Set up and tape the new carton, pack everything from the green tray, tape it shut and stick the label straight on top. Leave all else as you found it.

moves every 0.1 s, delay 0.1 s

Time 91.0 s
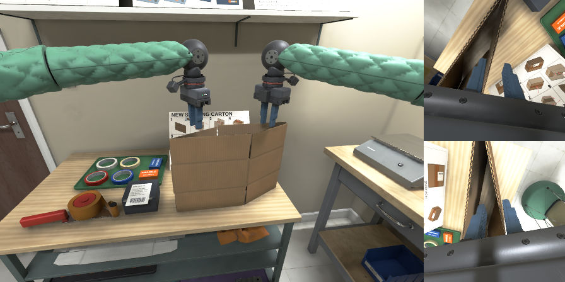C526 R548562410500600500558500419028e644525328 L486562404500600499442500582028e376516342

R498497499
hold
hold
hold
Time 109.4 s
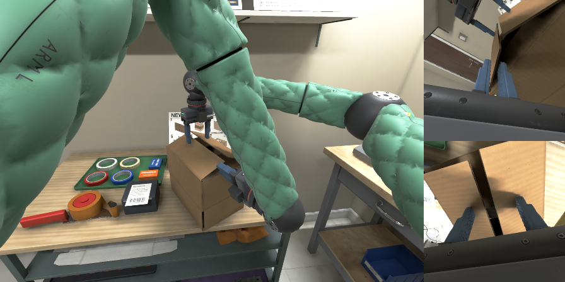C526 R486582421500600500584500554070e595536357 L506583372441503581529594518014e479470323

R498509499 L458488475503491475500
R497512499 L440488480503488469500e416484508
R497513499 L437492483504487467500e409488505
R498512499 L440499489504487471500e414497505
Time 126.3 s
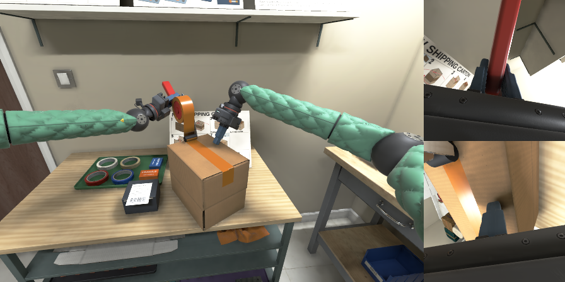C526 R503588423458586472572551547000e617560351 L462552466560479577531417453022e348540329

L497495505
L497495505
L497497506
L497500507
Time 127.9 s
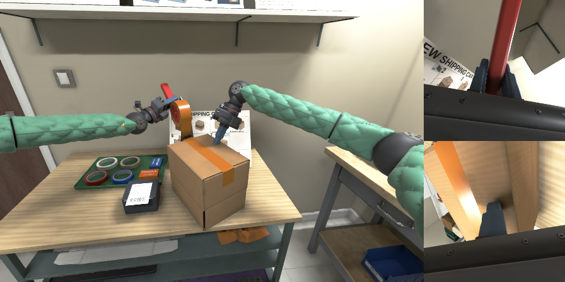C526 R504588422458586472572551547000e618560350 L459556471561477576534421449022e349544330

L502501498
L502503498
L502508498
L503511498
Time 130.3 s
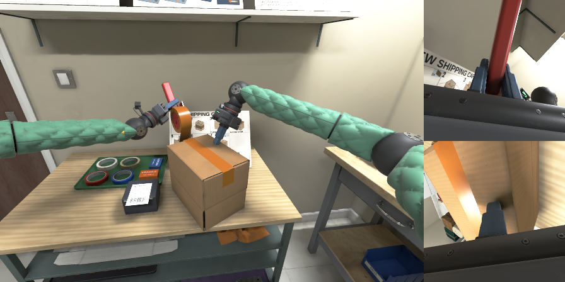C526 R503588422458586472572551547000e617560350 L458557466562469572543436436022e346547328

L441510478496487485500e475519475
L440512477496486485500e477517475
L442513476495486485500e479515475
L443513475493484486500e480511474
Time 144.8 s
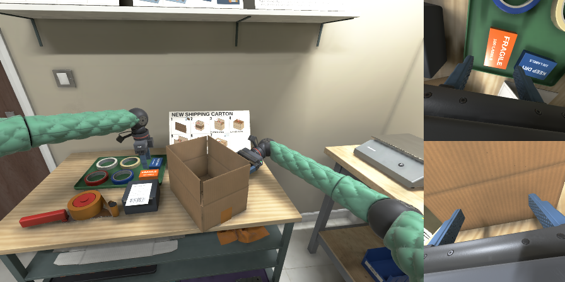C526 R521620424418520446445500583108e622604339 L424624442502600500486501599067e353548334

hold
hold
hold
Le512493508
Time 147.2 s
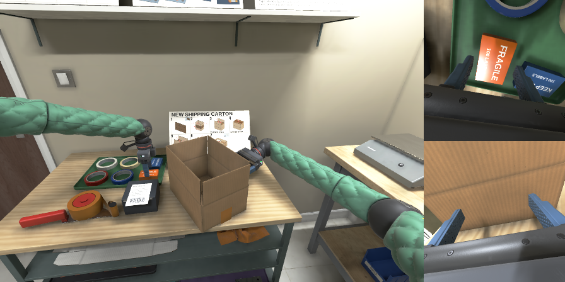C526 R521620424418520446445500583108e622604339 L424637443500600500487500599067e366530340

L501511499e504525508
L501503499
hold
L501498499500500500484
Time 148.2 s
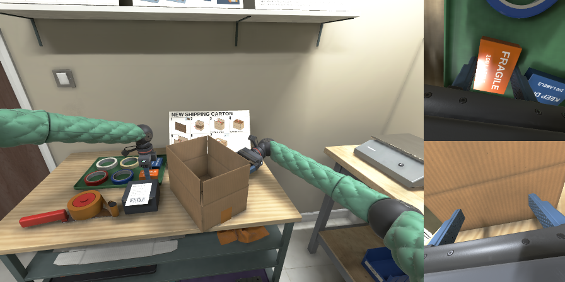C526 R521620424418520446445500583108e622604339 L424642443500600500487500599054e364537341

hold
L501475498
L503452496e503485499
L508438492e503476496
L513440488e505477497
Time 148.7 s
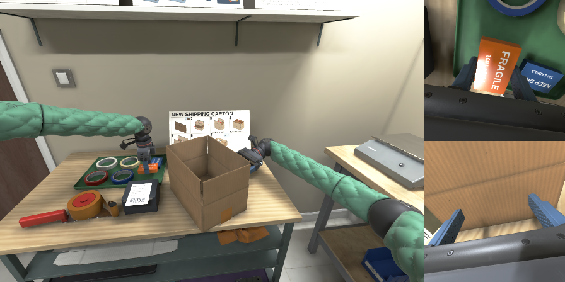C526 R521620424418520446445500583108e622604339 L425630442500600500487500599054e363533338

L517440486e505480497
L518443485500499500500e507479498
L521443484500494500500e510477499
L525445483500487500500e513476500
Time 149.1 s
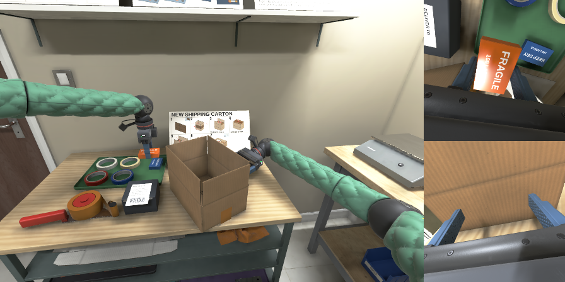C526 R521620424418520446445500583108e622604340 L432606437500600501486499599054e362521334

L530448481499481500500e516476501
L535453480500479499500e519477503
L540462478500485500500e522480505
L545471476e524484508
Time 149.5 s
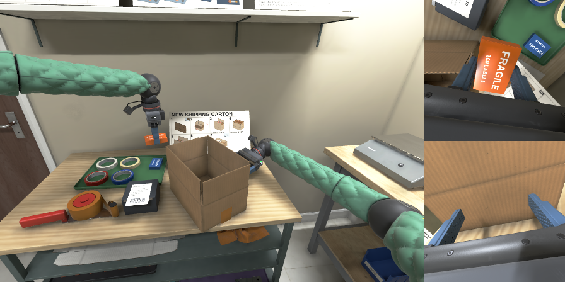C526 R521620424418520446445500583108e622604340 L445586429500600501461499592054e365508331

L549481475499503500500e525490512
L552488474500508500500e526494514
L554494472500508500500e529496516
L555497471500506500500e531496516
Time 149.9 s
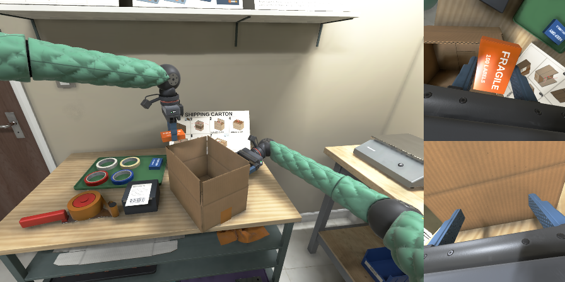C526 R521620425418520446445500583108e622604340 L465579419500600501465499594054e372501332

L554499472500498499500e533495516
L555501471500490499500e537494516
L554503472500486499500e539493516
L552506472500486499500e540495516
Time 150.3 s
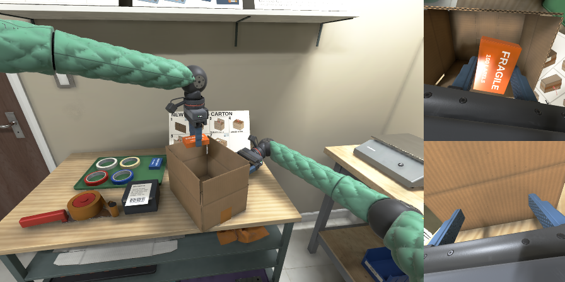C526 R521620424418520446445500583108e622604340 L488580407500600500459499591054e384496336

L543514477500488500500e536501516
L532526482500491500500e530509517
L518540489500495499500e521519519
L507549495500498499500e514526520
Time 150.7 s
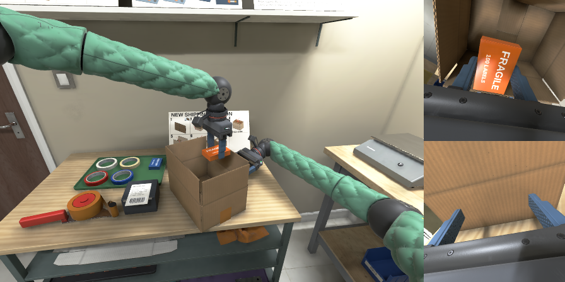C526 R521620425418520446445500583108e621604340 L504588399499600501445499584054e397493340

L500555498e511532521
L499556499e511533520
L499557498e512534520
L500555498e512535520
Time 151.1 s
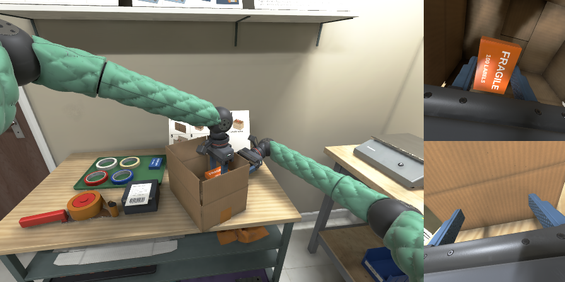C526 R521620424418520446445500583108e622604340 L506612398500600500444500583054e401502346

L499557499e513537520
L499554499e512538518
L498541499e504539515
L499525499500500500514e497539512
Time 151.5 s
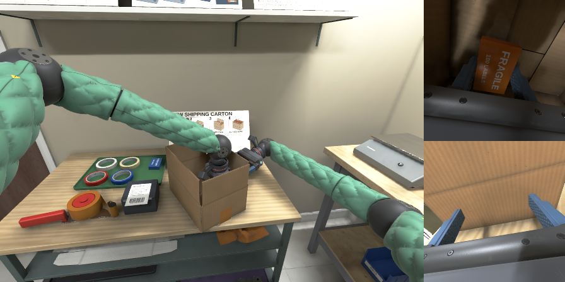C526 R521620424418520446445500583108e621604340 L506636398500600500445500583054e405514353

L499510499e496528508
hold
hold
hold
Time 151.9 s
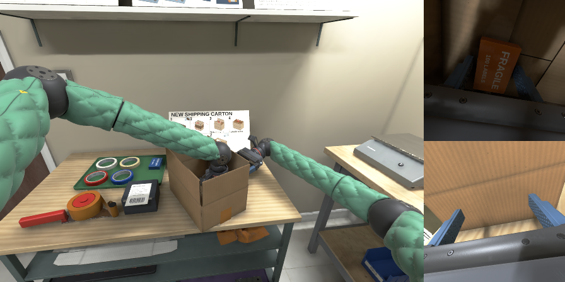C526 R521620424418520446445500583108e622604339 L506641398500600500445500583068e403522355

L499499499
hold
hold
hold
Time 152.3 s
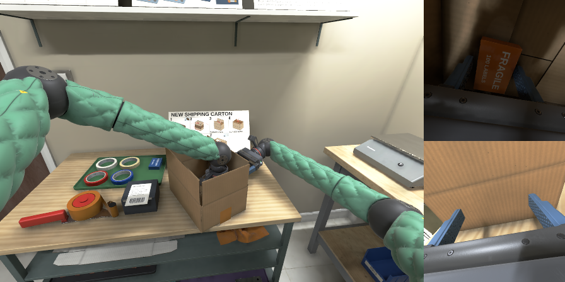C526 R521620424418520446445500583108e621604340 L505641398500600500445500583068e403522355

hold
hold
L499498499
L498498500
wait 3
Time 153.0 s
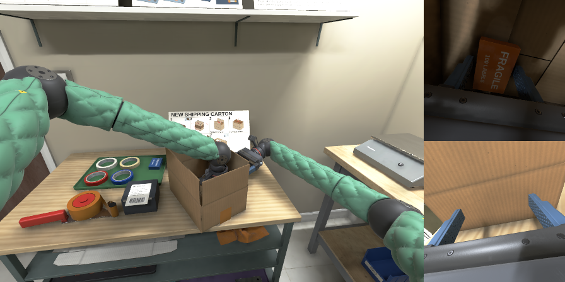C526 R521620424418520446445500583108e622604340 L505641398500600500445500583068e403522355

L499474498
L499449498e494481492
R499497498 L499434499e493474489
L500436498e495477490
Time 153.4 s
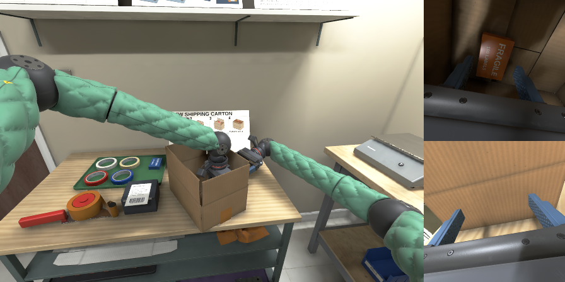C526 R521620424418520446445500583108e622604339 L505628398500600500445500583068e401517352

L499437499e495479490
L499437500e496480490
L498440500e497482490
L495442501500500500464e497484491
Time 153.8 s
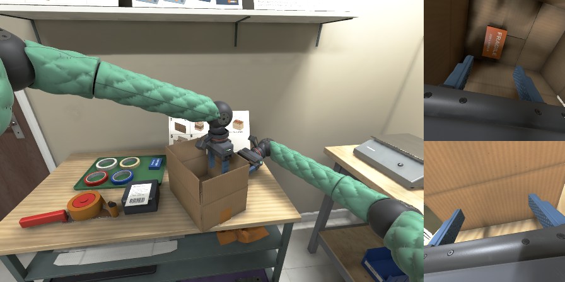C526 R521620425418520446445500583108e622604340 L505601398500600500445500583068e397505347

L484453507e491491492
L472464515e485498493
L459480522e480508495
L451488528e477512496
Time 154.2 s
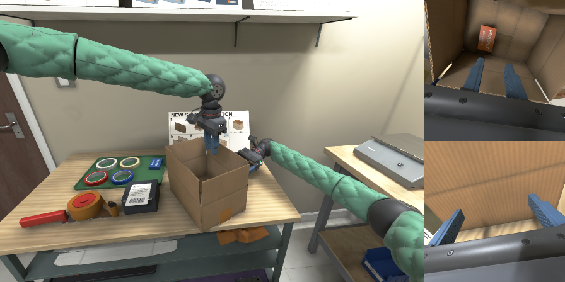C526 R521620425418520446445500583108e621604340 L497584403500600500445500583032e391498341

L447493530e476515497
L446495530500499500500e478516498
L447498529e481517499
L446500530e483518500
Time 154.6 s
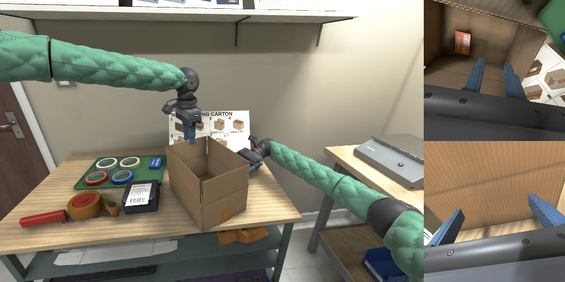C526 R521620424418520446445500583108e622604340 L476581416500600500444500583032e380501337

L447504530e486519502
L448508529e489521504
L450512528e491522505
L450517528e493524507
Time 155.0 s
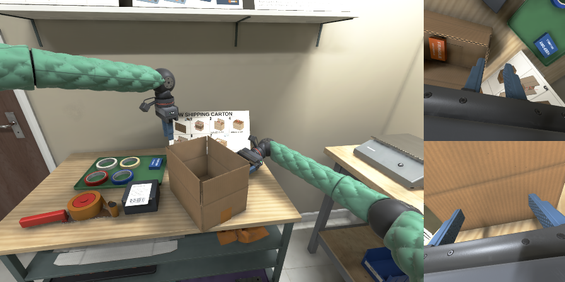C526 R521620424418520446445500583108e622604340 L454584429501600500444501583032e371506334

L451522526e494525508
L453526525e496527509
L454529524e499528511
L455530524e501529512
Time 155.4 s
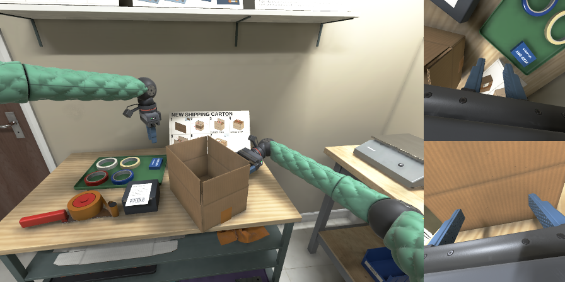C526 R521620424418520446445500583108e622604340 L434594440501600500444501583032e365514334

L457531523e503529513
L457533523e505531515
L457535523e507533516
L458535523e510534517
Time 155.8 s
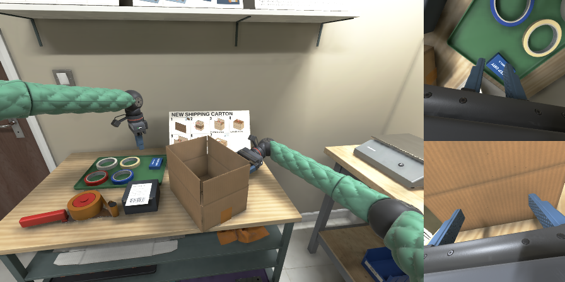C526 R521619424418520446445500583108e622604340 L415609451501600500444501583032e363524336

L459535522e513534518
L462532520e515534519
L476519512
hold
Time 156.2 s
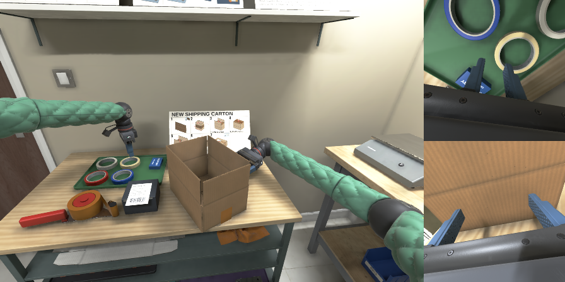C526 R521619424418520446445500583108e623604339 L398624460501600500444501583032e364535340

L502497499
hold
hold
hold
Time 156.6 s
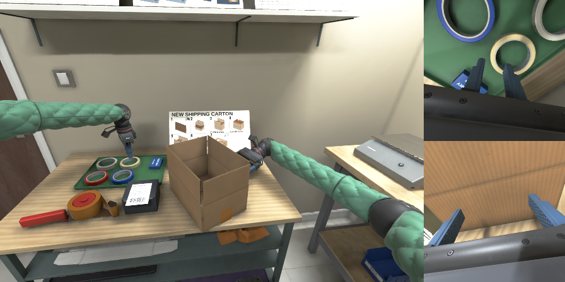C526 R521619424418520446445500583108e623604339 L397624461500600500444500583032e364537340

hold
L502498499
hold
hold
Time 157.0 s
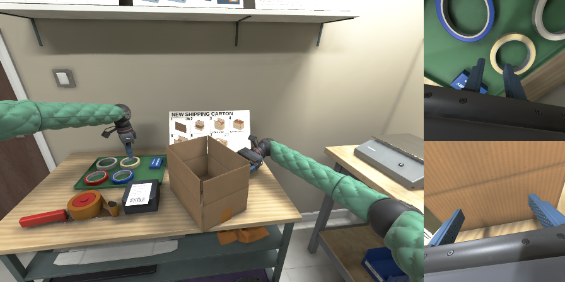C526 R521619424418520446445500583108e623604339 L398624461500600500444500583032e364537340

hold
hold
L501518498500501500500
L501536497e513527514
L500543497e514528514
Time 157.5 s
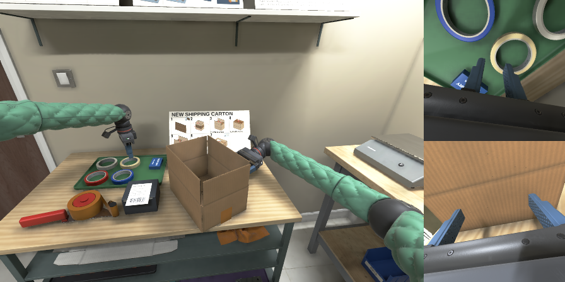C526 R521619424418520446445500583108e622604340 L398626461500600500444500583032e364538341

L500534498
L501519498
L501505498
hold
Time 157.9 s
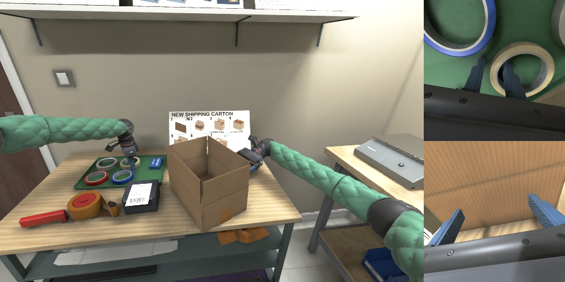C526 R521620424418520446445500583108e623604339 L398642460500600500445500583032e365545342

L500497499500500501476
hold
L501498499500500500500
hold
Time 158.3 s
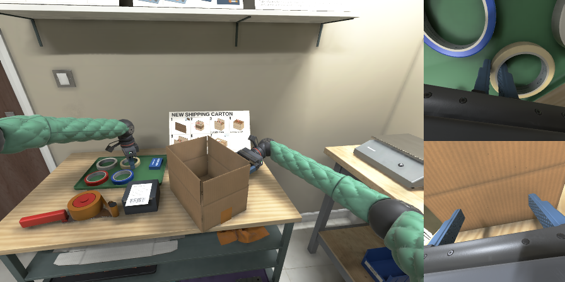C526 R521620424418520446445500583108e622604339 L398642460500600500445500583013e365545343

hold
hold
L501498499500500500504
L501495499
L504476498
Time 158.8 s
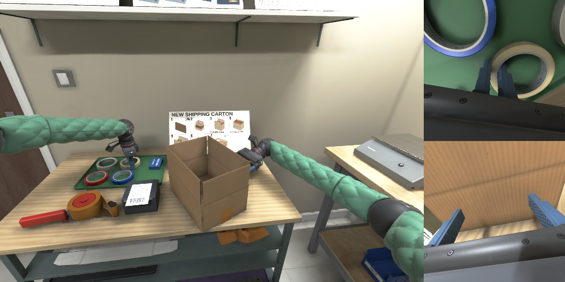C526 R521620424418520446445500583108e622604339 L398642460500600500445500583012e365545343

L509457497e508488503
L524450493e512481505
L540457489e517483508
L548462488e521485511
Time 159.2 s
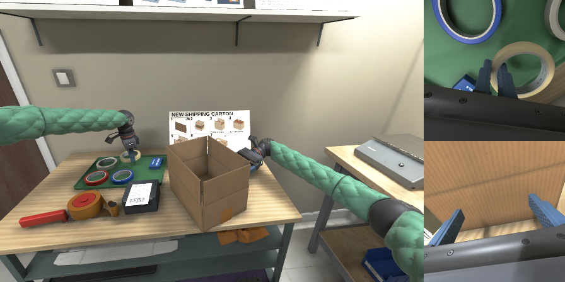C526 R521620424418520446445500583108e623604339 L403629459500600500445500583012e365538341

L551464488e522486511
L550465488e522487510
L550463486e523485510
L548462485e523485509
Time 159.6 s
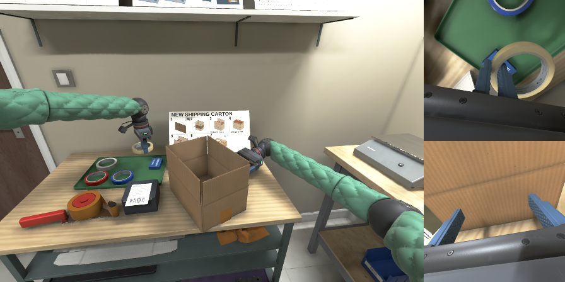C526 R521620424418520446445500583108e622604339 L423614454500600500445500583012e369528341

L548461484e524485509
L549462482e525486509
L548463481e525486509
L548466479e524486508
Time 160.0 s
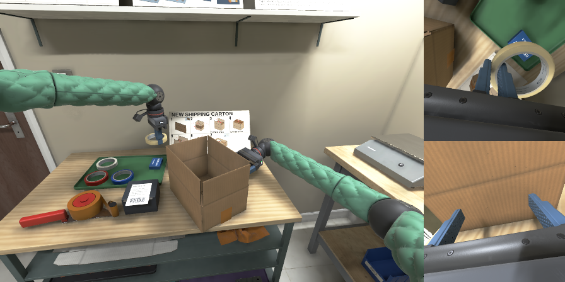C526 R521619424418520446445500583108e622604339 L443599448500600500445500583012e375518342

L547470475e523487507
L548473472e523488506
L547477470e523489506
L548481467e522490506
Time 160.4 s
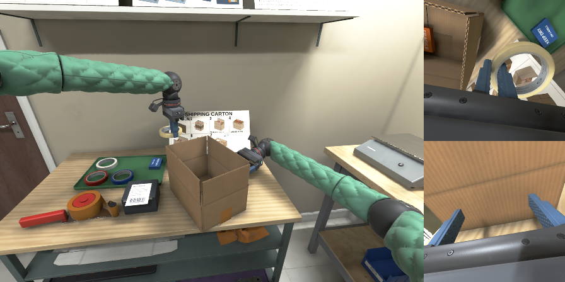C526 R521619424418520446445500583108e622604339 L463586438500600500445500583012e381509342

L547488465e522492507
L546494462500499500500e522494507
L543500462e522497508
L538510466e520503510
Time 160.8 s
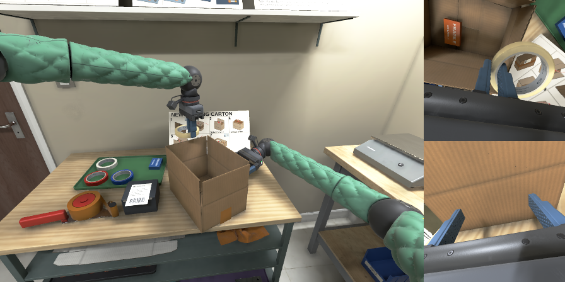C526 R521620424418520446445500583108e622604340 L482581424500600500444500583012e388502341

L529521475e518510513
L516537485e514519515
L507549493e510527517
L501555497e508532518
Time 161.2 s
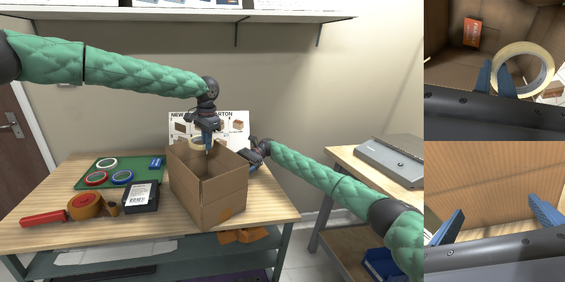C526 R521619425418520446445500583108e621604340 L495591414499600500444500583012e393503344

L499557498e509533518
L499557498e510533517
L499557499e511535517
L499557499e511538517
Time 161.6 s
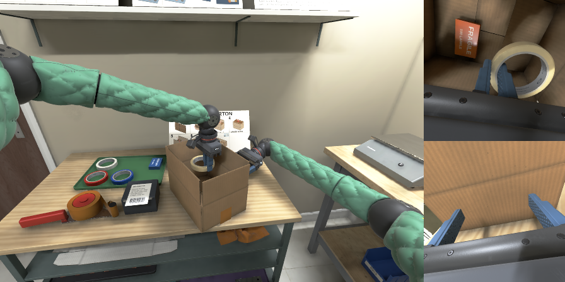C526 R521620424418520446445500583108e622604339 L496615413500600499444500583012e395513349

L499555499e512537516
L499541499e510530512
L499526499501500500520e508523509
L499511499e506515506
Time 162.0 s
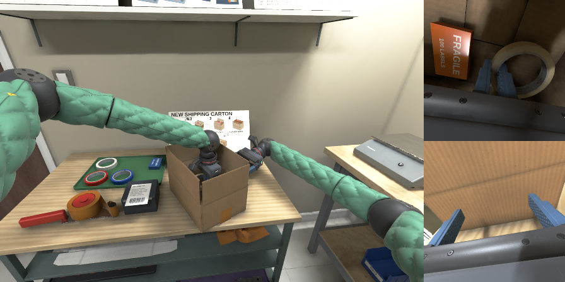C526 R521620424418520446445500583108e622604339 L496637413500600500444500583012e398524354

Le504510504
L499498499
hold
hold
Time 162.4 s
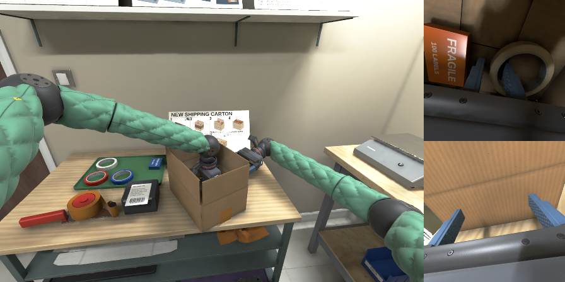C526 R521619424418520446445500583108e622604339 L496641413500600500444500583032e399526355

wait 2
L498498498
hold
L498498499
hold
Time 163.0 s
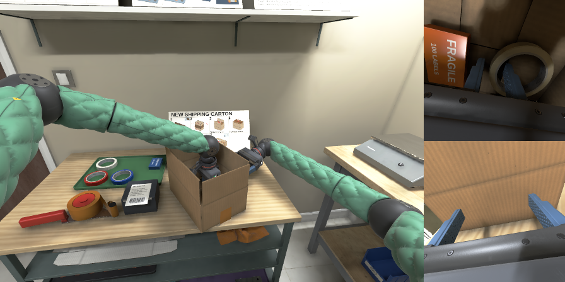C526 R521620424418520446445500583108e622604339 L495641413500600500444500583032e398526355

hold
hold
L499473499e501495499
L499447499e497482494
L499434499e496476491
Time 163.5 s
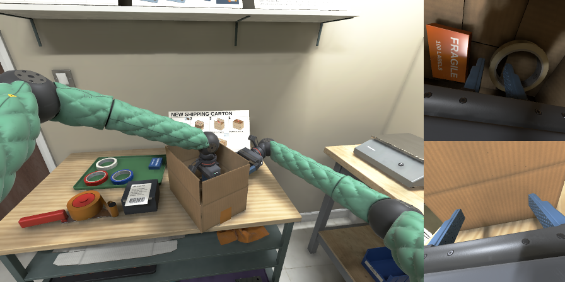C526 R521620424418520446445500583108e622604339 L495634413500600500444499583032e398524354

L499435498e497478491
L499438499e499480492
L499438500e500481492
L498438500499501500500e500482492
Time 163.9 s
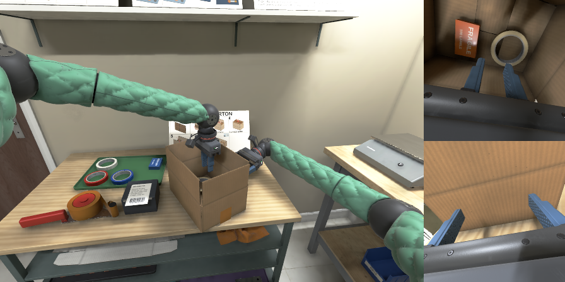C526 R521619424418520446445500583108e622604340 L495608413500600501444499583032e394511348

L494441500e499484492
L482450502500499499500e491488491
L468462505500498500500e483495490
L453474508500497500500e475502489
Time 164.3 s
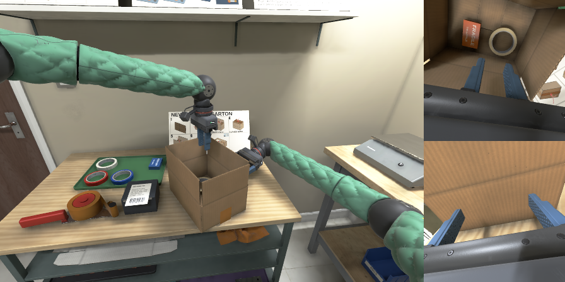C526 R521620424418520446445500583108e621604340 L490585414500600500444500583032e390502342

L444484510500497500500e470507489
L439493511500497500500e469511489
L438498511500497500500e470513490
L441505510500497500500e473515491
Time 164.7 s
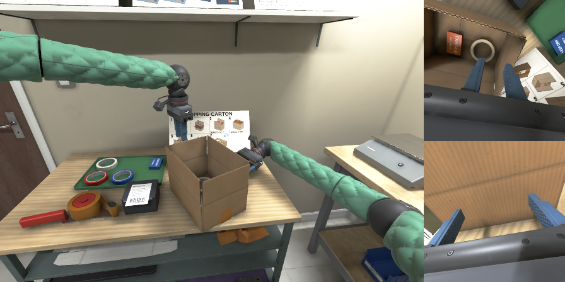C526 R521619425418520446445500583108e622604340 L468580419501600500440500580032e376501335

L442510510500497500500e475518493
L444518509500497501500e478521495
L445524510500497501500e480523497
L449529509500497500500e482525499
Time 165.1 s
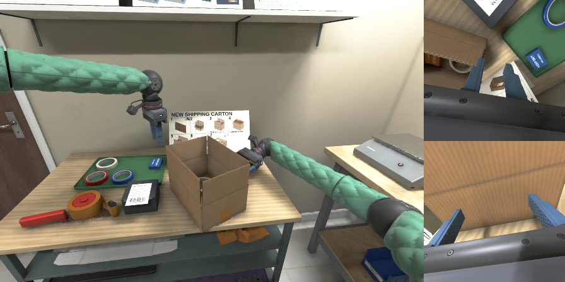C526 R521619425418520446445500583108e622604340 L444586423500600500437500578032e363506329

L451534508500497500500e484526500
L452537508e486527501
L455538508500498501500e484539503
L457541508500497501500
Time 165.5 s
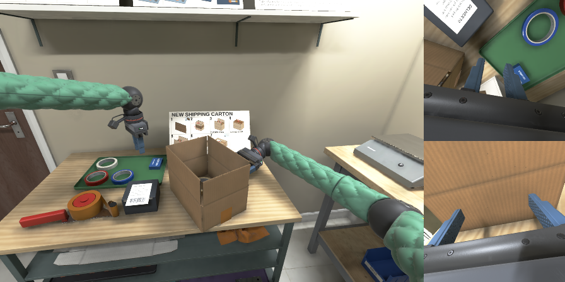C526 R521620425418520446445500583108e622604340 L423601428501600499435501576032e353515325

L458544507500497500500
L459542507501498500500
L462539506501498500500e497525505
L476524503
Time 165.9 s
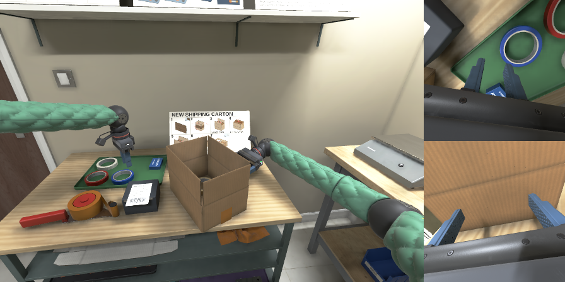C526 R521620424418520446445500583108e622604340 L405620431501600499432501573032e346530323

hold
hold
L502497499
hold
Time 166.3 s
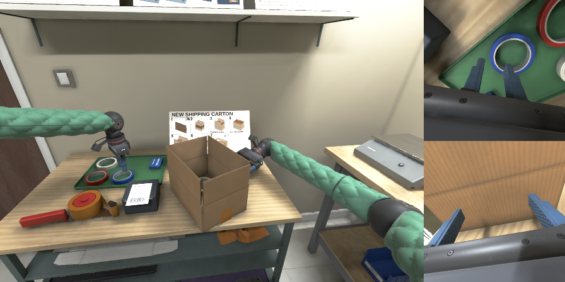C526 R521619424418520446445500583108e623604340 L401624432501600500431501572032e344532323

hold
L501499499
L502498499
L503498499
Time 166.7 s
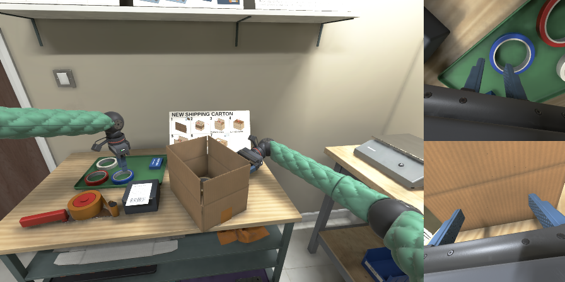C526 R521619424418520446445500583108e623604340 L401624432501600500431501572032e344532323

hold
hold
hold
L500511498
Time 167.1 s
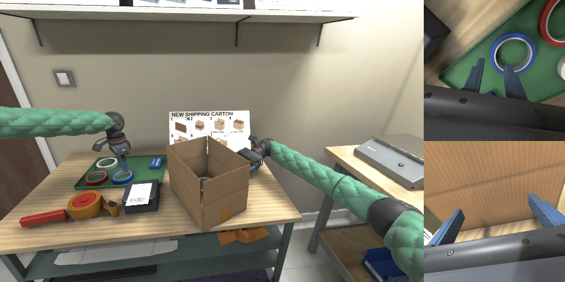C526 R521619424418520446445500583108e622604340 L402624432501600500431501572032e344532323

L501524497500499501500
L501530496
L501526497e510514514
L501525498
